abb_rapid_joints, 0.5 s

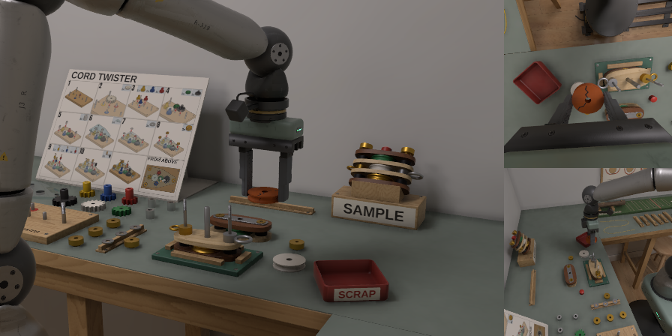R joints 24 7 -10 106 2 68 -34, 397 -234 140, 0 1 -100, 1 100 1, 55. Torso joints 362. Camera -512 -650 435, 87 42 -25, 44 -90 1
MoveAbsJ [23.9,6.6,-10.4,105.9,1.8,67.8,-34.2], vmax, fine, tool0;
g_MoveTo 54.7;
Set_torso [361.6];

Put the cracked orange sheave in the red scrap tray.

MoveAbsJ [33.5,19.2,-15.9,92.6,5.8,68.8,-42.3], vmax, fine, tool0;
g_MoveTo 44.8;
